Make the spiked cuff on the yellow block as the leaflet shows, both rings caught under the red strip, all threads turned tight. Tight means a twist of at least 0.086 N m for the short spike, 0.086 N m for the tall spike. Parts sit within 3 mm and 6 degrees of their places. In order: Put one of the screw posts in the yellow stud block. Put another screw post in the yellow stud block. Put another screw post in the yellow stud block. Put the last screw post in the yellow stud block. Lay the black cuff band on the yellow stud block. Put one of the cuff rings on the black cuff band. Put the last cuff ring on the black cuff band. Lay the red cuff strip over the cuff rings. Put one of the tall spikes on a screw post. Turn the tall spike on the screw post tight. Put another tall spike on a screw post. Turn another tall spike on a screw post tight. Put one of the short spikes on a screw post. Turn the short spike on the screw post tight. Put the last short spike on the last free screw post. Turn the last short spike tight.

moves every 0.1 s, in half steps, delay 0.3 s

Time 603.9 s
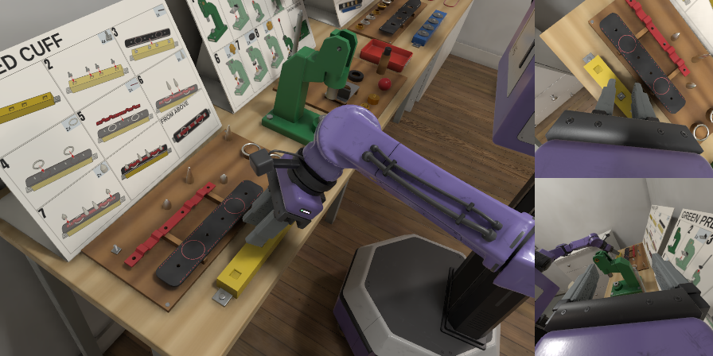C545 R539573489457507410413521543094e640537537 L506627348450586492485501599031e597577296

L375498489500492502500
L375498489500492502500
L375500489500492502500
L379502488500492502500
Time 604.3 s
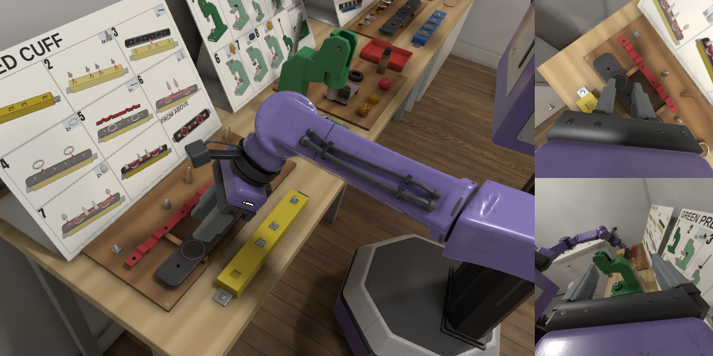C545 R538573489457507410413522543094e640537537 L485625346450586489480500598031e582568302

L389508492500494504500
L417522493500496504500
L449534496
L478536496498498502500
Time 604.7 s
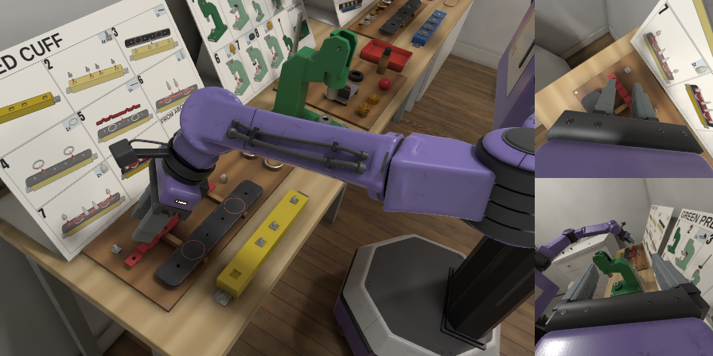C545 R539573489457507410413522544094e640537537 L463625344451586487475500597031e566560314

L492528497
hold
hold
hold
